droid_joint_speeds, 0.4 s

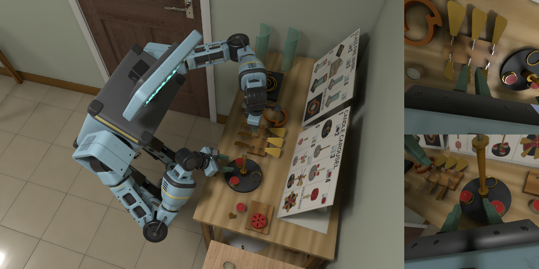R joints 69 22 -43 136 -151 91 29, 471 -30 85, 60 49 -63, 63 -78 0, 48. L joints 129 37 -88 101 -87 94 -112, 528 167 104, 4 0 -100, 7 -100 0, 15. Torso joints 320. Base. Camera 706 -661 1311, -26 49 -83, 92 37 -7

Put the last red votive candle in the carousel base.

[-0.21, 0.61, 0.59, -0.16, 0.76, -0.55, -0.57, 0.55, 0.00, 0.00, 0.00, 0.00, 0.00, 0.00, 0.00, 0.86, 0.000, 0.000, 0.000, 0.000]
